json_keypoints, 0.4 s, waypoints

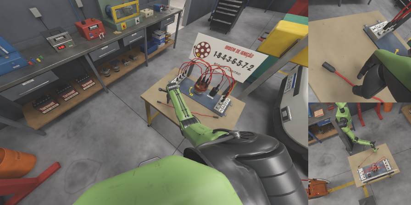R 559 -296 74, -22 17 -96, 75 -60 -28, 9, tips 15 30 124, 15 64 126, 7 43 72, -10 40 65. Base. Head -18 56. Camera 118 -22 800, 53 -17 -83, -31 -95 0
{"arm": {"points": [585.7, -316.6, 189.4, 548.4, -287.6, 78.2, 569.8, -304.7, 70.2], "thumb": [15.5, 30.0, 124.2], "index": [15.4, 64.3, 125.7], "middle": [6.7, 42.8, 72.2], "ring": [-10.0, 40.4, 65.5]}, "base": [0.0, 0.0, 0.000], "head": [-0.315, 0.977]}

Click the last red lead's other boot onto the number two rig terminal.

{"arm": {"points": [520.5, -331.9, 228.8, 477.7, -314.6, 117.1, 499.2, -332.2, 109.8], "thumb": [15.3, 30.1, 124.2], "index": [15.4, 63.8, 125.7], "middle": [5.7, 43.8, 74.6], "ring": [-9.9, 40.4, 65.7]}}
